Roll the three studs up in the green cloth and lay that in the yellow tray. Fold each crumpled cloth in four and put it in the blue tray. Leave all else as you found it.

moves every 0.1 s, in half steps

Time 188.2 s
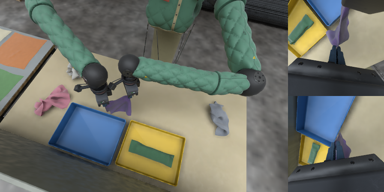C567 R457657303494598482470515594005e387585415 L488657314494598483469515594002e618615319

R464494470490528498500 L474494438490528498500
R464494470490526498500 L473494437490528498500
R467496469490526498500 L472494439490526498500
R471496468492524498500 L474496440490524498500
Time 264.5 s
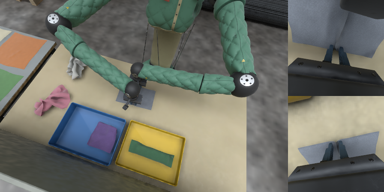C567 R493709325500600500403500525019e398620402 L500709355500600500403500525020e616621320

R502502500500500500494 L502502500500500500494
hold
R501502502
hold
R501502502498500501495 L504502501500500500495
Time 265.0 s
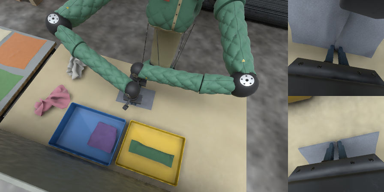C567 R493709325500600500403500525010e399620402 L500709355500600500403500525011e616621320

Le498498500
R501502502500500500500
hold
hold
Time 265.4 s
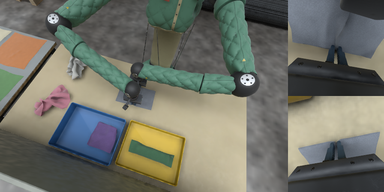C567 R493709325501600500403501525010e398620402 L500709355500600500403500525011e616620320

R501502502500500502497 L501502502500500500497
R501502502500500502497
hold
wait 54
R501478502 L503478503
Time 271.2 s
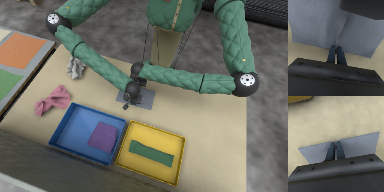C567 R493709324500600500403500525008e399620402 L500709355500600500403500525008e616620320

R501450502e499478496 L503452503
R501430502e494466499 L501432502500498500495
R499424504500500500500e497464497 L502424500500500500500
R496424501500504500500 L502424500500504500500
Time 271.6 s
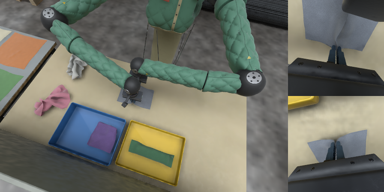C567 R492697325500600499403500525006e397613402 L500697355500600500403500524004e617613319

R492430500500508500500 L501430496500508500500
R486432497500512500500 L500432494500512498500
R483434496502516500500 L498434491500518498500e499464498
R477434494500520500500 L497436487500520500500e500460498
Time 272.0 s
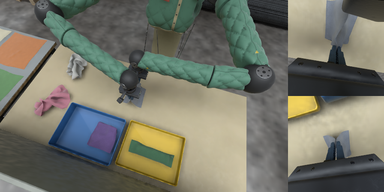C567 R489682324500600500406500533006e394606405 L500682353500600500406501533003e618604318

R475440494500522500500 L496440484500522502500
R467444494498524501500 L490442481498524501500
R459444490493528502500 L485446478494528500500
R452450488491530502500 L478452474491530502500
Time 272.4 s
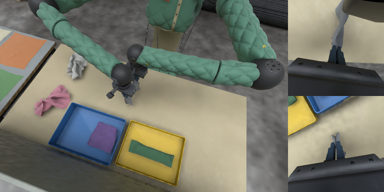C567 R482670322499600497413501550006e390600409 L497670349499600498413501550003e617596318

R446456486491532502500e482480522 L473454468489530501500
R444464486491530502500 L471462466489530501500
R446470486489530501500 L471470468489530501500
R448476487489528501500 L470476465489530501500e471484501
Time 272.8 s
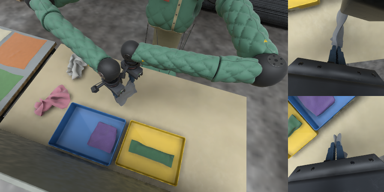C567 R470663319497600491425504567006e385596416 L491663343497600492425504566003e614591318

R446476486489528501500 L466478464490530499500
R442480485490530499500 L462482462490528499500
R440484485490530499500 L458484461490528499500
R440486485490528499500 L457486458488528499500
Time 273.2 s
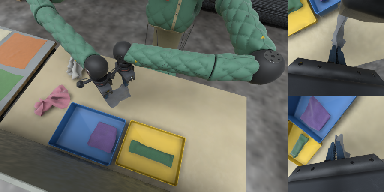C567 R456659315495599484444510582006e381595423 L482659333495599485443510582003e607587318

R440488485490528499500 L457488458488528499500
R440490485488528497500 L456490460488528499500e458496504
R444492486488526497500e489508518 L455492460490528499500e453498505
R442492485488524497500e492504515 L451492459488526497500e453500505
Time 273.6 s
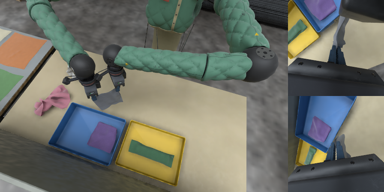C567 R442658312492597478463518591006e377596430 L471657324493597478462518591003e599585319

R442492483490524498500 L453492457488524497500e449502506
R441496481490526498500 L449496456488526497500e445506507
R443496481488524497500 L450496454488524497500e447508507
R445494480488522497500 L452494455488524497500e444506509
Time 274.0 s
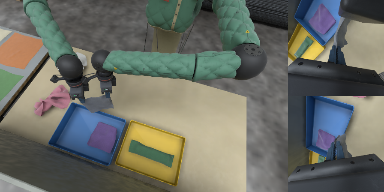C567 R429657308490595472480526595006e374597435 L460657314491596472480526594003e590583320

R449496481489522495500 L452494455488524497500
R452496478489522495500 L454496455491522496500
R452498478491522496500 L454498455491520496500
R454500478491522496500 L455500451488520497500
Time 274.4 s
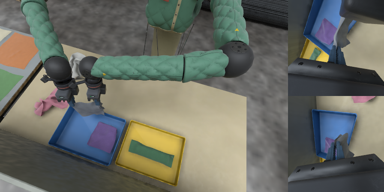C567 R417657303489594467497533594006e373598438 L448657304489594467497533594003e580584322

R456500477488520497500 L456500454488520497500e441512514
R457498473488520497500 L456500454489520495500
R460498471491518496500 L456500452489518495500
R463502468491516496500 L461502451490516498500
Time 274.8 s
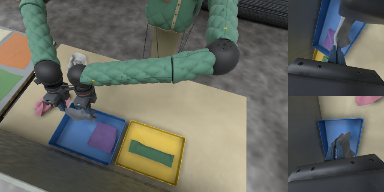C567 R407658297486591462512540591006e373600438 L438658293488591462512540591003e570585325

R468504465491514496500 L464502447490516498500
R470504464493514496500e514512469 L466506446493514496500e439530520
R469506461492514498500e518512463 L467508444492512498500e439530522
R468508455490512498500e520516462 L466510446490512498500e436536525
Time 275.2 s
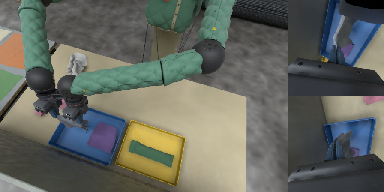C567 R399660288485589458523545586006e375602434 L429660281486590458523544587003e561588328

R471510453492510498500 L468512447492510498500e429538527
R474512454494506499500 L473514446494506499500
R477516453494504499500 L475516444494504500500
R480526449496502501500 L478526447494502500500
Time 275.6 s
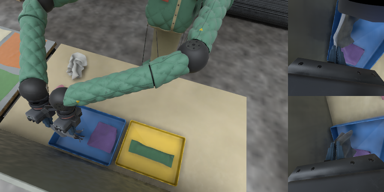C567 R393663278485588455529548583006e378605428 L422663268485588455528548583003e551593333

R480534448495502503500 L482534448
R486536451 L485538453498500501500
R489532462498500501500e536524449 L491534463497500503500
R495516480 L496520483
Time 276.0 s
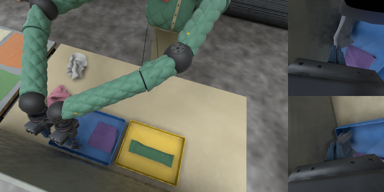C567 R388672267483587453529550582006e383609419 L418672257484587453529549582003e541602338

R501500496 L502502499498500501500
hold
hold
hold
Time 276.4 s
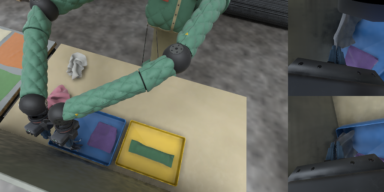C567 R388673266483586453529550582006e384609419 L418672257484586453528550582003e541602338

hold
hold
hold
hold
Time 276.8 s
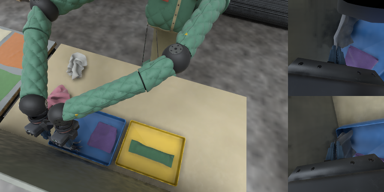C567 R388673266483587453529550582006e384609419 L418673257484587453528550582003e541603338

hold
hold
hold
hold
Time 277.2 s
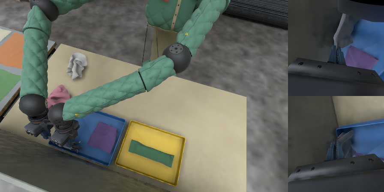C567 R388673266483586453529550582006e384609419 L418673257484587453528550582003e541603338

hold
hold
hold
hold
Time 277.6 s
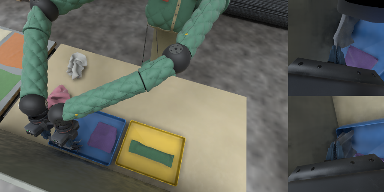C567 R388673266483586453529550582006e384609419 L418673257484587453528550582003e541603338

hold
hold
hold
hold
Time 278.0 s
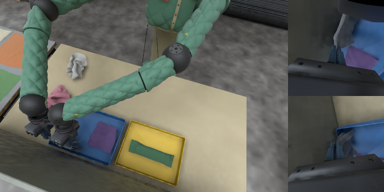C567 R388673266483586453529550582006e384609419 L418673257484587453528550582003e541603338

hold
hold
hold
hold
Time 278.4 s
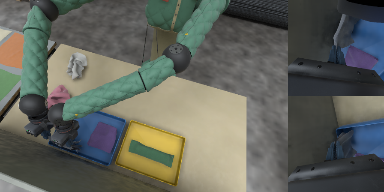C567 R388673266483586453529550582006e384609419 L418673257484587453528550582003e541603338

hold
hold
hold
hold
R499492489498500500500 L500492492
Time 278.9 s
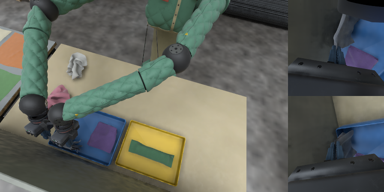C567 R388673266483586453529550582006e384609419 L418673256484587453528550582003e541603338

R495490478 L496490483498500501500
R496492483498500501500 L500492485
L503496497
R508502517502500500500 L508502517500500498500
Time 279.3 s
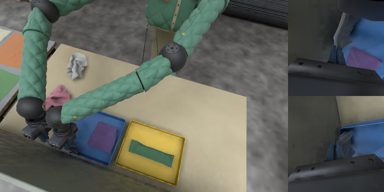C567 R387672263483586452528551581006e385609416 L416673254484586452528551582003e538604340

R515510537504500499500 L515510537504500499500
R517516546507500498500 L519514546507500498500e495516505
R517518546509500496500 L519516546507500498500
R518518542509500496500 L514516543509502498500
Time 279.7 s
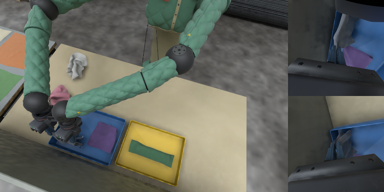C567 R390676272485589456529546584006e382610421 L420676263485588456529547584003e544602336

R515520539507500498500 L515520539509500498500
R513520536507500498500 L515520537509500498500
R514520534509500498500e503508497 L515520539507500498500
R514522534509500498500 L515522537507500496500e487528511
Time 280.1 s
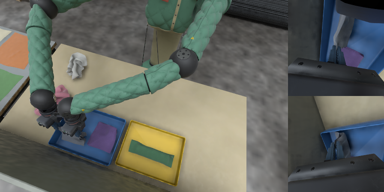C567 R393681279486591461530542586006e380611425 L422681269486591460529542586003e548604334

R514522534507500498500 L514522534509500496500e480528514
R513524536507500498500 L513522532509500498500e482528512
R513528532509500498500 L513528532507500498500
R513528530509500496500 L513528532507500498500
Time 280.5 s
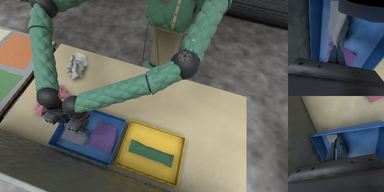C567 R395688286488593466531536588006e379612428 L424687276488593466530536588003e550606333

R513526528509500496500 L513528530509500498500
R513528532509500498500 L513530530509500496500
R513530532507500498500 L513530530509500496500
R511532532507500498500 L513530532509500498500
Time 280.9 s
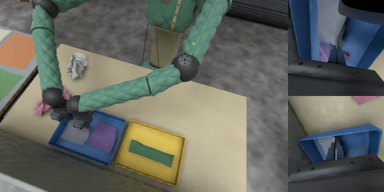C567 R398696293490596472532530590006e378615430 L427696283491596473531529591003e551611333

R513534532509500496500 L514532534509500498500
R514534533509500496500 L514536534509502498500e484534513
R513534532509500498500 L513536530509500498500
R510528527507500498500 L512526526507500498500
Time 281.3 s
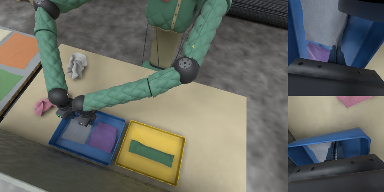C567 R400704300492597478532523592006e377618432 L429704290492597479532523592003e553615333

R509520521507500498500 L509520521505500497500
R507510512 L507510514
hold
hold
hold
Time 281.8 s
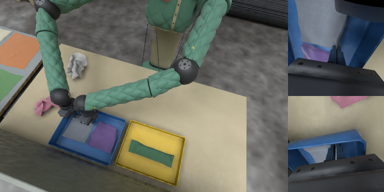C567 R401706302493598481533521592006e377619433 L430706292493598480532521592003e553617333

R501498502502500500503 L503498503502500499510
R503496505502500500511 L503496505504500499514
R505496505504500499500 L504496507504500499500
R504496507504500499517 L505496505504500499509
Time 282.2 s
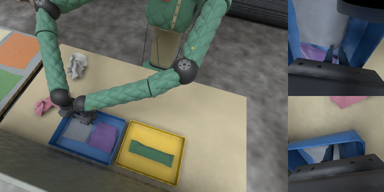C567 R401706302494598482533519593017e377619432 L430706293494598482532519593017e553617333

R505494505504500499500 L505494505504500499500
R502494507504500499500 L503494505504500499500
L503494505
hold
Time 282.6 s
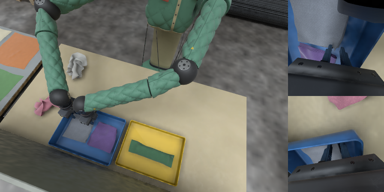C567 R401706303494599485533516593026e378619432 L430706294495599485532516593026e553618333

hold
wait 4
L504494501
hold
hold
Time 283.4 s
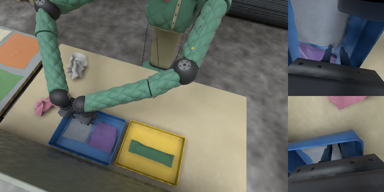C567 R401706303494599485533516593026e378619432 L430706293495599485532516593026e553618333

hold
R504496507505500497500 L504496507504500499500
R505496512509500496497 L505496514509500498500
R507494514511500497500 L506496516511500497500
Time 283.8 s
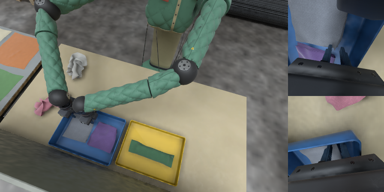C567 R401706304496599489533511594026e378619431 L431706295496599489532511594026e553618333

R509494515511500497500 L508496517512500495497
R508492517511500497500 L508492517512500495500
R507490514511500497500 L506490516511500497500
R505488512509500498500 L507490512509500498500
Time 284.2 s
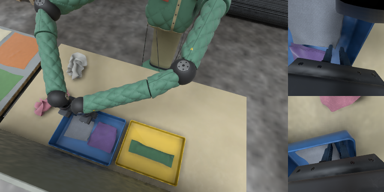C567 R403705307499600497533503594023e378618430 L432705298499600498532502595023e552619334

R504490509507500498500 L508490510506500500500
R502492507 L506492508502500499500
hold
hold
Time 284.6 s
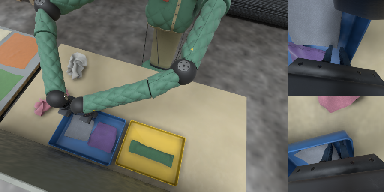C567 R403704308500600500533500594023e378618430 L432704299500600500533500595023e552619334

L502496500
R504492501e511502480 L502494500
R504474501e509494482 L502474500
R502450500e506488485 L504450499e482482506
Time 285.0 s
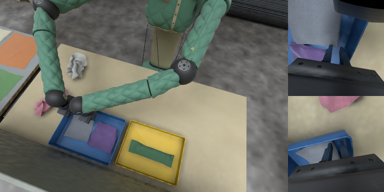C567 R403701308500600500533500594023e378616430 L432701299500600500533500595023e552618334

R499434504e502484490 L506432500e487474503
R499422506500498500503 L510422502500500500503e492472500
R496420509500496500500 L517424506e499474498
R492430515500494500505 L525430506500500500505e508476494
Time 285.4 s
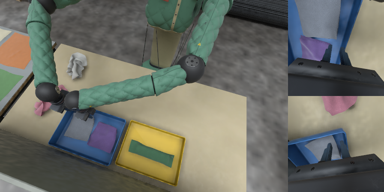C567 R401685309500600499531501595028e376610432 L435686299500600499533501595028e556609330

R487454519502494500500 L535448507
R483482525502492500500 L545466509
R476494529500490500500 L558480508502498500500
R468496537500490500503 L570480509502494500504
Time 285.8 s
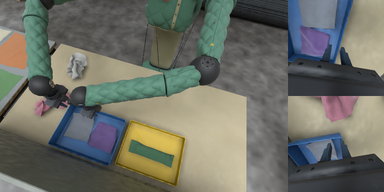C567 R396682315500600500525500597031e373608438 L445679301500600500531500595032e568604326

R464496543500490500500 L581482514500494500500e567496480
R463496546500490500500 L593484515500492500500e573492479
R459496549500490500500 L601486515502492499500e583498482
R457496549500488500503e490498532 L606488514502490499503e587500483
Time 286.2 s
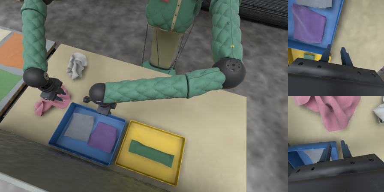C567 R388682325500600500517500599034e369608449 L465677303500600500526501597035e587601320

R457498549500488500500 L608492515500490500500e590502488
R460494545500490500500 L606490514500490500500e586498493
R466500543500490500500 L603498516502490499500e582504496
R468494537500490500503 L600496513502488499500
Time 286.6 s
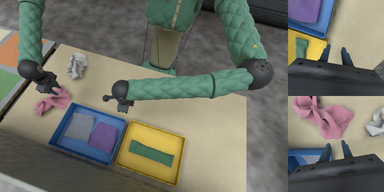C567 R379682334500600499509501600037e366605459 L487675306500600499518501598035e610598318

R472504538502490500500 L600502513500488498500
R473502534500492500500 L600496513500486500503
R477510533500492500500 L604498514502484500500e585500507
R477514533500490500500 L608500515502484499504
